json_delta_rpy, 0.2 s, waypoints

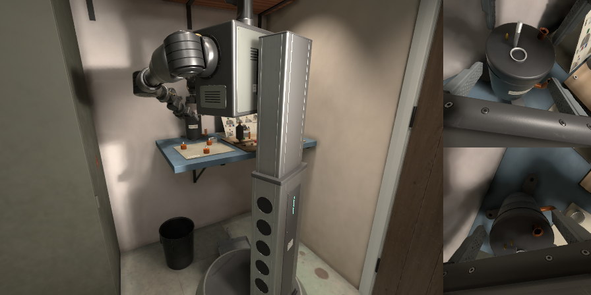R 691 -288 176, 0 0 -100, -92 -38 0, 110. L 658 -207 154, 31 -76 -57, -93 -38 0, 110. Base. Camera -441 662 356, 65 -70 -28, -74 -68 -3

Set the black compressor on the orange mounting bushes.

{"right": {"position": {"x": -1.8, "y": 4.7, "z": -30.4}, "rotation": {"roll": 0.7, "pitch": 0.2, "yaw": 0.1}}, "left": {"position": {"x": 5.7, "y": -13.2, "z": -9.9}, "rotation": {"roll": 0.3, "pitch": 0.1, "yaw": -0.2}}, "base": {"forward": 0.1, "left": 0.0, "turn_left": 0.0}}
